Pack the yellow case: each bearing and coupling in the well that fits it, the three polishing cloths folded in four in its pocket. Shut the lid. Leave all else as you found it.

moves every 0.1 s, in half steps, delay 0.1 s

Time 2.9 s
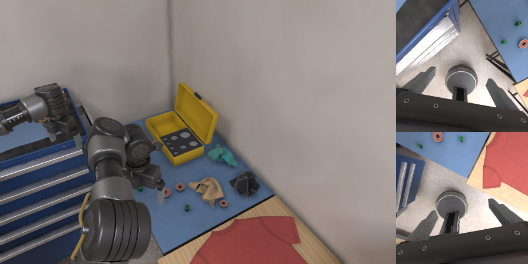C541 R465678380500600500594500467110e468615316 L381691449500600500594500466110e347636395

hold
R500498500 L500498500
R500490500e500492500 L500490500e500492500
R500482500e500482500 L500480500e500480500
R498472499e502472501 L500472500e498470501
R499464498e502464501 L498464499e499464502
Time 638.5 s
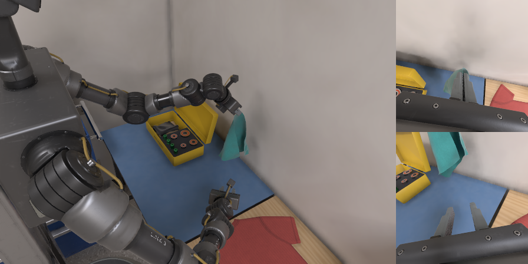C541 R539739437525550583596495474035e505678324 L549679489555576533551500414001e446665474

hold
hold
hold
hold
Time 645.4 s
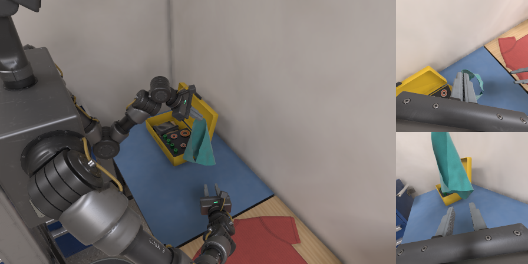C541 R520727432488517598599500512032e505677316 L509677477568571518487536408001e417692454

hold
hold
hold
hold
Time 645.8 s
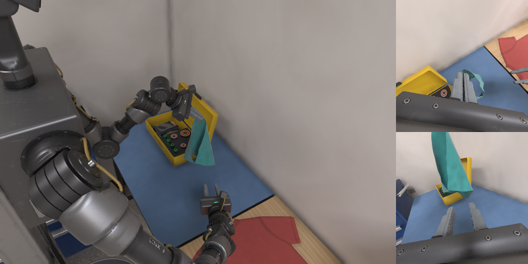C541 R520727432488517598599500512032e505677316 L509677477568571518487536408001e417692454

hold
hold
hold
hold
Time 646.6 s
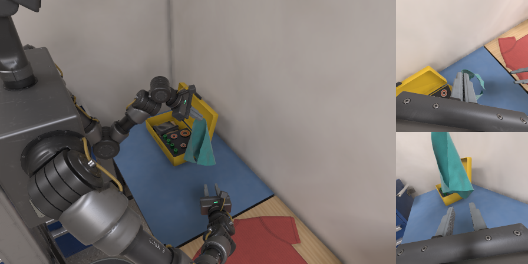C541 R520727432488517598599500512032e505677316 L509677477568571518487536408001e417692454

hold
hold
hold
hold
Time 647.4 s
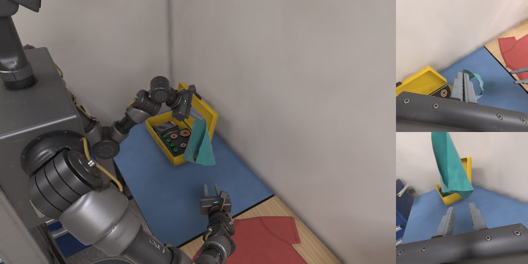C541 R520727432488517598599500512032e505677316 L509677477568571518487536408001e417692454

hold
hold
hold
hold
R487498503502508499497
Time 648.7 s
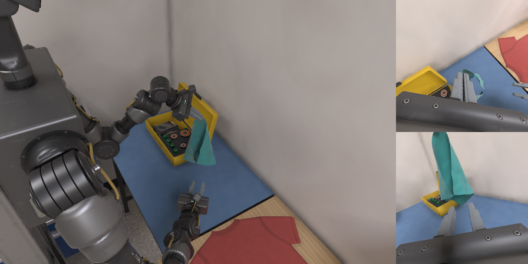C541 R507726435522508597598499478028e484690311 L509677477568571518487536408001e417692454

R472498513509530498496e428534528
R477498516507532498500e430530537
R476500518507532498500
R481500517505530497500
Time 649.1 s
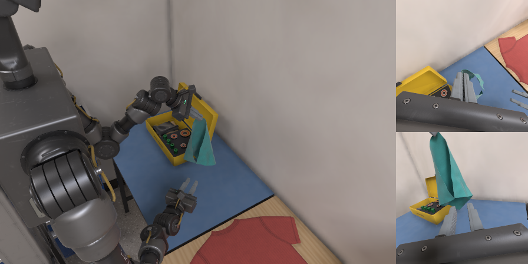C541 R502726438542502591591500458024e470697317 L509677477568571518487536408001e417692454

R481502517505530497500
R483500516505528497500
R483500516505524497500
R489500511503518497500
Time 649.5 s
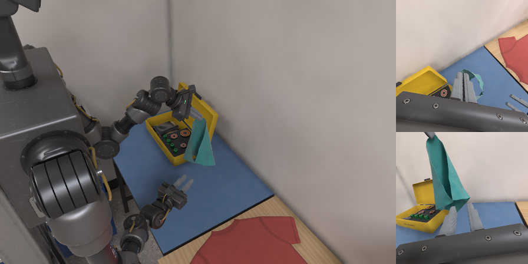C541 R498726441561498579579500439024e452701329 L509677477568571518487536408001e417692454

R492500508502514499500 L500500500500502500500
hold
L501500498
hold
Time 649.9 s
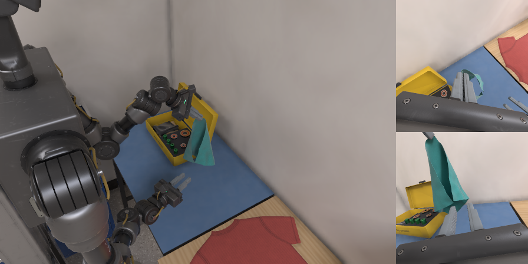C541 R496726442566496575575500434024e447702333 L509677477568571518486536408001e417692453

hold
hold
hold
hold
hold
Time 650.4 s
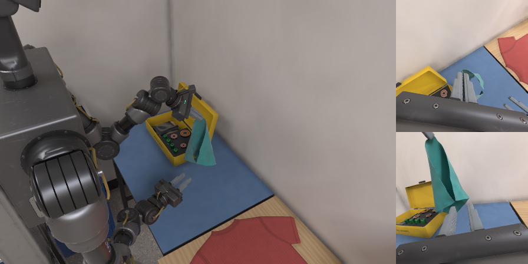C541 R497726442565496575576500434024e447702333 L509677477568571518487536408001e417692453

hold
hold
hold
Re508500502
Re524498504
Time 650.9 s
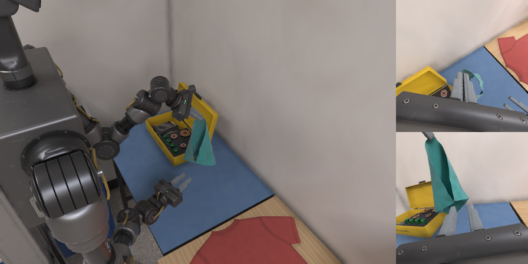C541 R497726442565496575576500434024e447702333 L509677477568571518487536408001e417692453

Re536498506
R500500500e539496509
R501500502e536496512
R504500509498504501500e520498518
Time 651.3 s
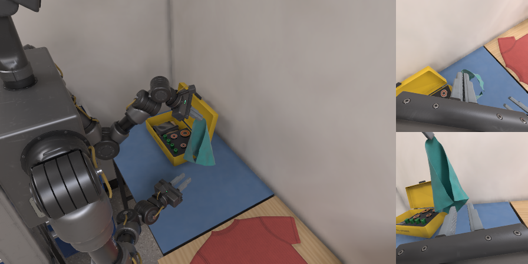C541 R496726442565496576576500435024e453701334 L509677477568571518487536408001e417692453

R505500518497506503500
R508500525496508505500
R511500528495508505500
R513500528495510505500
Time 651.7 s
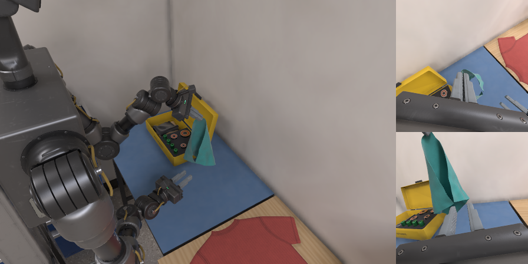C541 R498726447569500572572500431024e455701341 L509677477568571518487536408001e417692453

R512498530495510505500
R510500530494510507500
R512500530494510507500
R513500528495510505500
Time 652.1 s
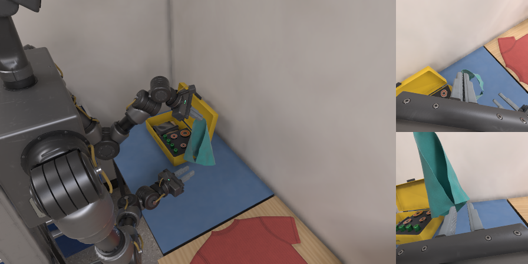C541 R500726452573505568568500427024e453701347 L509677477568571518487536408001e417692453

R515500527495508505500
R518500524
R523500523
R525502521e522490527
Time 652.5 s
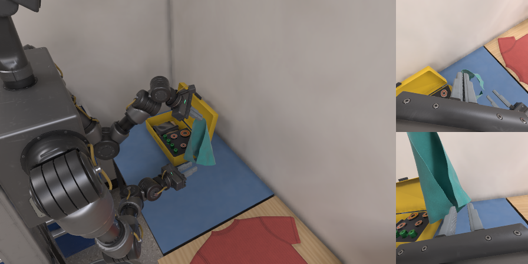C541 R504726458576509564564500424024e452699355 L509677477568571518487536408001e417692453

R525502521e524490527
R522500518e518492524
R519500515
R515500513
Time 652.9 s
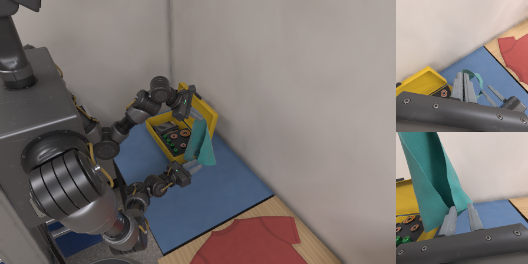C541 R509726462576509564564500423024e455698360 L509677477568571518487536408001e417692453

R512500510
R507500506
hold
hold
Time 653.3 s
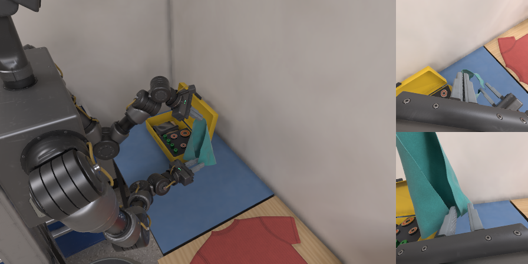C541 R511727464576509564565500424024e457697362 L509677477568571518487536408001e417692453

hold
hold
hold
hold
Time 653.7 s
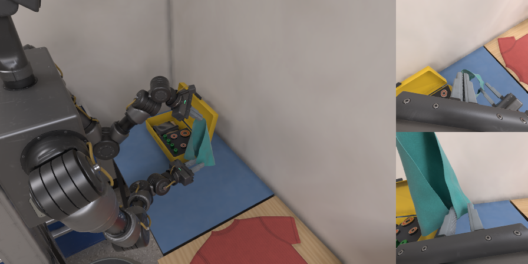C541 R511727464576509564565500424024e456697362 L509677477568571518487536408001e417692453

hold
hold
hold
hold
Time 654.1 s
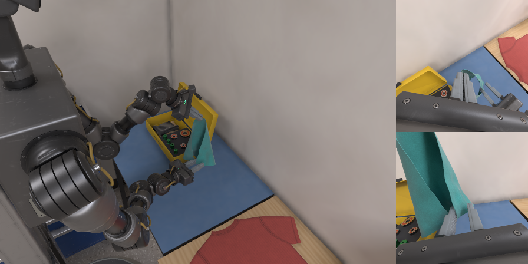C541 R511727464576509564565500424024e456697362 L509677477568571518487536408001e417692453

hold
hold
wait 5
R501500502
R505500504e511496507
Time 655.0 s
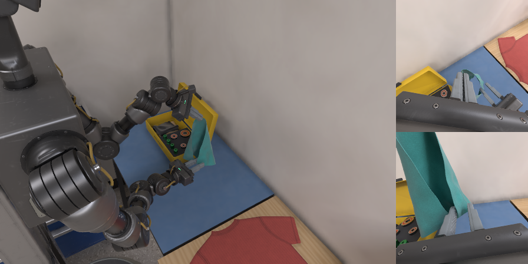C541 R511727464576509564565500424024e456697362 L509677477568571518487536408001e417692453

Re519494507
Re521494506
R500500500500500500492e521496506
R498500501e513496506
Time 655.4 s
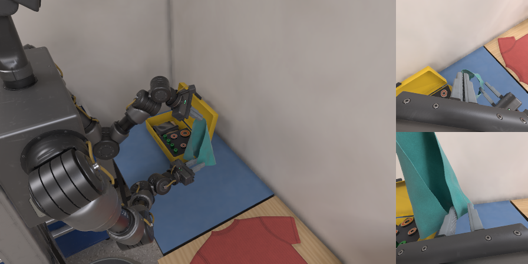C541 R511727464576509564565500424024e460695364 L509677477568571518487536408001e417692453

R497498503500500500486e504498507
R495498505e498498508
R495500505e496500507
R497500503e502498507
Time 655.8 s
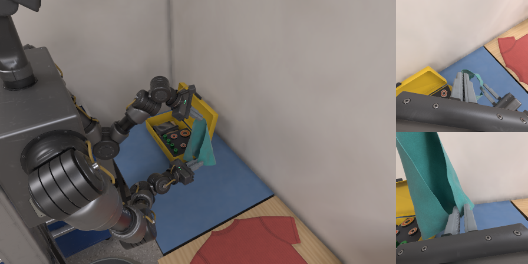C541 R511726465576509564564500424010e461695365 L509677477568571518487536408001e417692453

Re512496508
R500500500500500500497e519494507
Re513496506
R497498503
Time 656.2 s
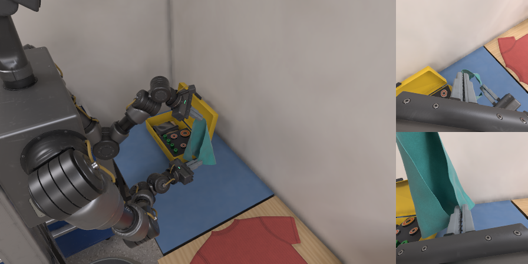C541 R510727465576509564565500424004e463694366 L509677477568571518487536408001e417692453

R497500503
hold
hold
R500500500500500500495
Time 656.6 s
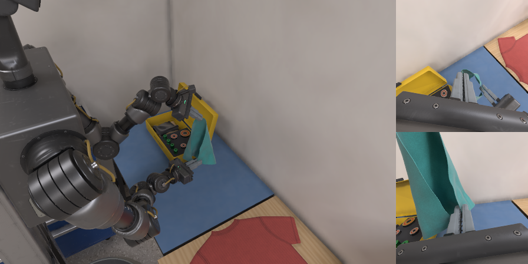C541 R510727466576509564564500424004e463694367 L509677477568571518487536408001e417692453

hold
hold
hold
hold
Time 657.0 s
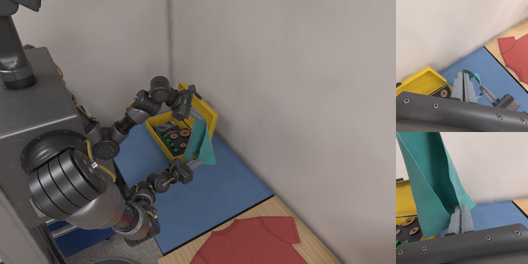C541 R510727466576509564565500424002e463694367 L509677477568571518487536408001e417692453

hold
hold
hold
R499500502
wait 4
R504498493496496501500 L500502500503498497500
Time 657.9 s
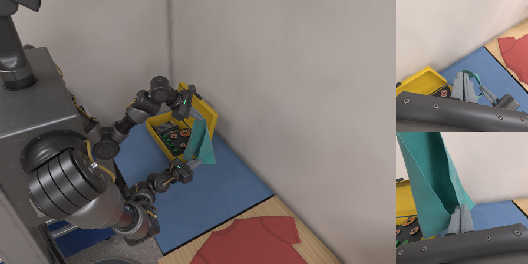C541 R510727466576509564565500424002e463694367 L509677477568571518487536408001e417692453

R506496487491492504500 L498504499504498495500
R509492482486488505500 L498506501504498493500
R509492482484484506500 L498506499505498491500
R512492480482484505500 L498508499507498489500
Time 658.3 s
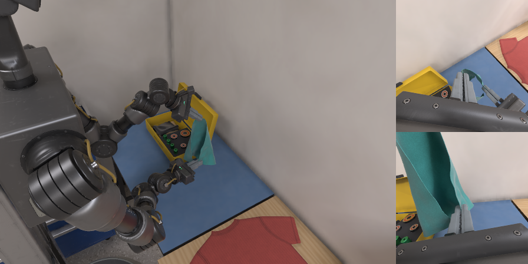C541 R511726463572515568569496428002e472694358 L509678477571568520490539408001e412693459

R510492480482484505500e564490449 L498508499507498489500
R509492482482484505500 L498506501507498489500
R512494480482484505500 L498506501505498489500
R512492480482484503500 L501504498505498489500
